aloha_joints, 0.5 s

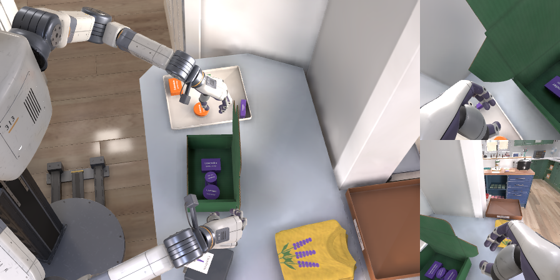R joints 52 26 -47 83 69 -57 32, 635 -17 1141, -19 59 -79, 95 30 0, 26, tips 15 26 124, 23 67 125, 6 67 125, -10 40 67, -22 39 60. L joints -3 45 -6 108 25 -64 35, 493 395 973, 0 0 -100, -97 -24 0, 30, tips 15 -24 124, 24 -70 126, 7 -69 125, -10 -40 66, -21 -39 60. Torso joints 894. Base. Camera 717 -521 2443, -12 47 -87, 96 28 2
[-0.047, 0.790, -0.113, 1.879, 0.432, -1.115, 0.605, 0.31, 0.015, -0.024, 0.124, 0.024, -0.070, 0.126, 0.007, -0.069, 0.125, -0.010, -0.040, 0.066, -0.021, -0.039, 0.060, 0.905, 0.445, -0.828, 1.446, 1.202, -0.995, 0.552, 0.27, 0.015, 0.026, 0.124, 0.023, 0.067, 0.125, 0.006, 0.067, 0.125, -0.010, 0.040, 0.067, -0.022, 0.039, 0.060, 0.894, 0.000, 0.000, 0.000]

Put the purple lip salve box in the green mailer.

[0.230, 0.773, -0.209, 1.419, 0.607, -0.918, 0.315, 0.32, 0.015, -0.024, 0.125, 0.023, -0.069, 0.125, 0.007, -0.070, 0.126, -0.010, -0.040, 0.066, -0.021, -0.038, 0.059, 0.906, 0.446, -0.829, 1.448, 1.202, -0.996, 0.553, 0.26, 0.015, 0.026, 0.124, 0.023, 0.067, 0.126, 0.006, 0.067, 0.125, -0.010, 0.040, 0.066, -0.021, 0.039, 0.060, 0.894, 0.000, 0.000, 0.000]
